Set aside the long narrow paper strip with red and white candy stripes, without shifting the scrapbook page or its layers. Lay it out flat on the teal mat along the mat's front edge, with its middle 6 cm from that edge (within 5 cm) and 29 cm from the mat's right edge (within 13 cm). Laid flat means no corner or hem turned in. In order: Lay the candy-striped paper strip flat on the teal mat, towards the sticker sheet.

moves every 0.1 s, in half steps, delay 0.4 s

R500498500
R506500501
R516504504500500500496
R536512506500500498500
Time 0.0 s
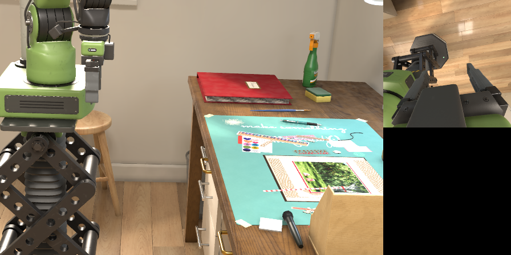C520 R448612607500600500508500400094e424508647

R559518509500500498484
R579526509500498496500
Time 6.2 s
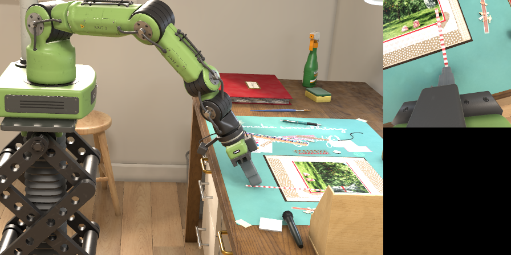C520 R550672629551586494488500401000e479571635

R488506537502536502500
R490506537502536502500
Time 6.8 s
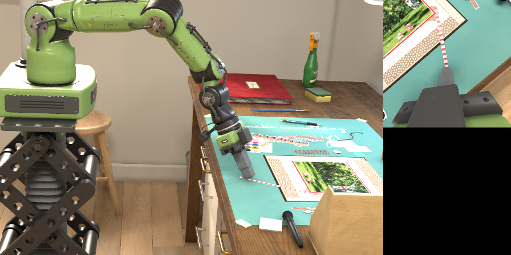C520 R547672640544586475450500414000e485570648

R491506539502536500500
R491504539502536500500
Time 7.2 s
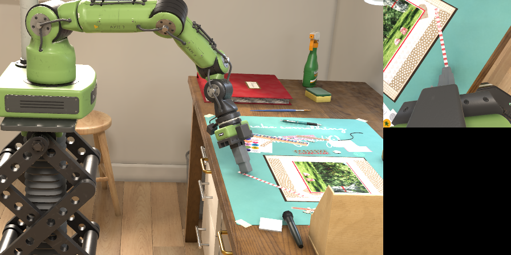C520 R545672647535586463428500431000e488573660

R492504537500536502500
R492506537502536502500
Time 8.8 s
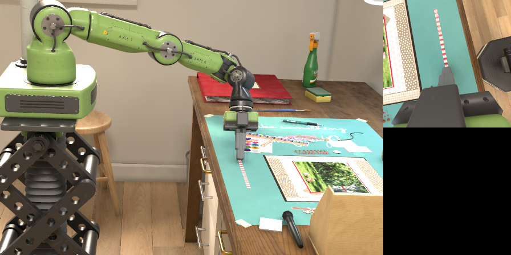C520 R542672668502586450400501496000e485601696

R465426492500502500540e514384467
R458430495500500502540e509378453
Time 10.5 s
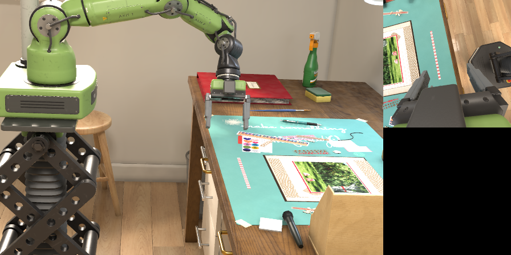C520 R531649667502586450400500496094e487564686

hold
hold
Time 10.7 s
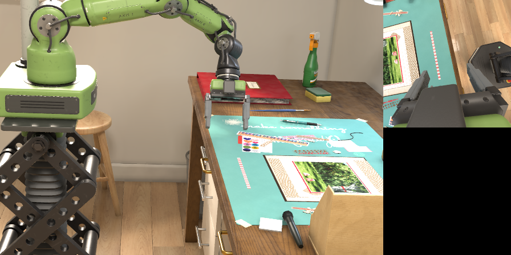C520 R531649667502586450400500496094e487565686

hold
hold
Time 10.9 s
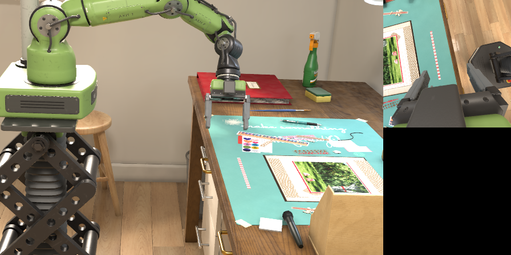C520 R531649667502586450400500496094e487565686

hold
hold
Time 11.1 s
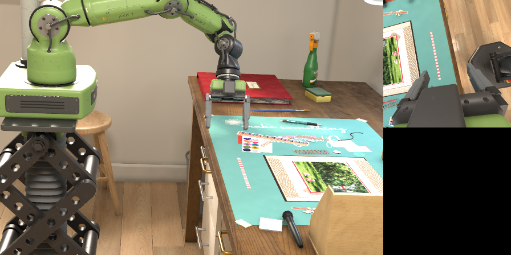C520 R531649667502586450400500496094e487565686

hold
hold
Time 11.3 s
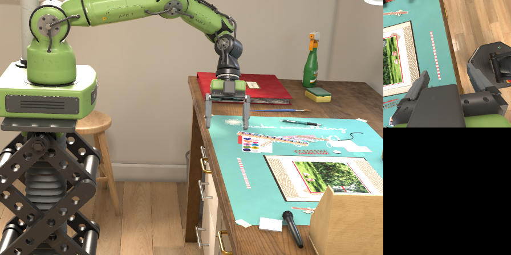C520 R531649667502586450400500496094e487565686

done
